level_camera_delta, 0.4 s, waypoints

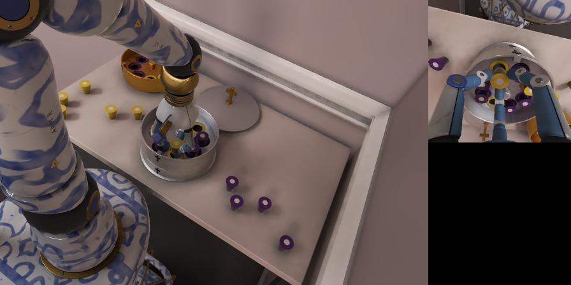R -14 561 453, 1 100 0, -64 0 76, 28, tips 0 -22 146, 19 11 147, -19 11 146. Base. Camera 664, 11 77 63, 99 -14 0

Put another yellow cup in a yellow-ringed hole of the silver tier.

R500510498498500503486t500505498i493495497m506497498 B500500500
